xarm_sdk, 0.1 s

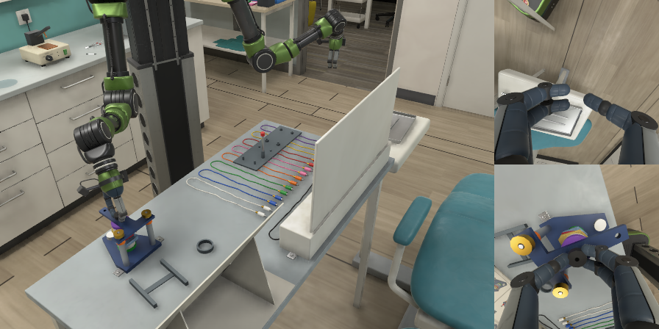R 542 -443 132, -1 1 -100, -100 0 1, 15, tips 0 -18 143, 12 15 145, -12 14 145. L 163 708 181, 0 0 -100, -60 80 0, 17, tips 0 18 130, 12 -17 131, -12 -16 130. Base. Camera 1532 -634 909, -71 44 -55, 55 84 -3
right.set_servo_cartesian([541.9, -443.0, 132.2, 179.3, 0.4, -89.8])
right.set_gripper_position(103)
right.move_thumb(0.0, -18.0, 142.8)
right.move_index(11.5, 15.1, 144.9)
right.move_middle(-11.5, 13.9, 144.9)
left.set_servo_cartesian([163.1, 708.4, 181.4, -179.8, 0.0, -143.2])
left.set_gripper_position(116)
left.move_thumb(0.0, 17.8, 129.7)
left.move_index(11.5, -17.1, 131.3)
left.move_middle(-11.5, -15.9, 130.2)
base.move(0.0, 0.0, 0.0)

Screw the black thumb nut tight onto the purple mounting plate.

right.set_servo_cartesian([541.8, -442.1, 133.7, 179.8, 0.1, -103.8])
right.set_gripper_position(14)
right.move_thumb(0.0, -14.5, 141.3)
right.move_index(11.5, 12.5, 143.9)
right.move_middle(-11.5, 11.4, 143.9)
left.set_servo_cartesian([162.5, 708.6, 181.3, -179.7, 0.0, -143.3])
left.set_gripper_position(115)
left.move_thumb(0.0, 17.3, 129.7)
left.move_index(11.5, -17.6, 131.2)
left.move_middle(-11.5, -16.0, 130.2)
base.move(-0.1, 0.0, 0.0)
